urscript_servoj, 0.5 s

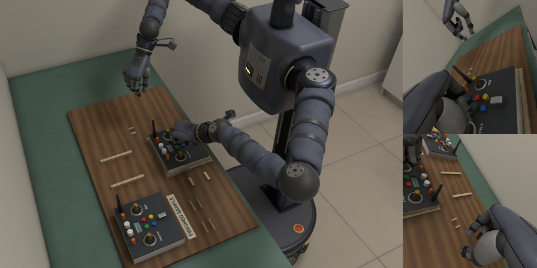R joints 120 70 -122 129 79 -46 28, 455 -214 138, 0 0 -100, 81 59 0, 7, tips 15 31 124, 16 63 126, 7 43 74, -10 40 66, -22 39 60. L joints 83 50 -106 133 32 -32 51, 405 21 69, 15 -27 -95, -47 83 -31, 0, tips 21 -44 80, 17 -48 125, 6 -43 75, -10 -40 66, -22 -39 59. Torso joints 626. Base. Camera 764 894 1018, -32 -64 -69, -90 44 1
servoj([2.0885, 1.2153, -2.1352, 2.2438, 1.3731, -0.8077, 0.4801]) # right
rq_move(236) # right
set_thumb([0.015, 0.031, 0.124]) # right
set_index([0.016, 0.063, 0.126]) # right
set_middle([0.007, 0.043, 0.074]) # right
set_ring([-0.010, 0.040, 0.066]) # right
set_little([-0.022, 0.039, 0.060]) # right
servoj([1.4528, 0.8735, -1.8489, 2.3157, 0.5500, -0.5577, 0.8862]) # left
rq_move(255) # left
set_thumb([0.021, -0.044, 0.080]) # left
set_index([0.017, -0.048, 0.125]) # left
set_middle([0.006, -0.043, 0.075]) # left
set_ring([-0.010, -0.040, 0.066]) # left
set_little([-0.022, -0.039, 0.059]) # left
set_torso([0.626])
set_base([0.000, 0.000, 0.0000])

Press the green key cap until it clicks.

servoj([2.0829, 1.2126, -2.1378, 2.2401, 1.3684, -0.8021, 0.4810]) # right
rq_move(235) # right
set_thumb([0.015, 0.031, 0.125]) # right
set_index([0.015, 0.062, 0.126]) # right
set_middle([0.006, 0.043, 0.074]) # right
set_little([-0.021, 0.039, 0.059]) # right
servoj([1.4202, 0.8634, -1.8667, 2.2543, 0.5209, -0.5089, 0.8730]) # left
set_index([0.017, -0.048, 0.124]) # left
set_middle([0.006, -0.044, 0.075]) # left
set_ring([-0.010, -0.040, 0.067]) # left
set_torso([0.627])
set_base([0.000, 0.000, 0.0004])
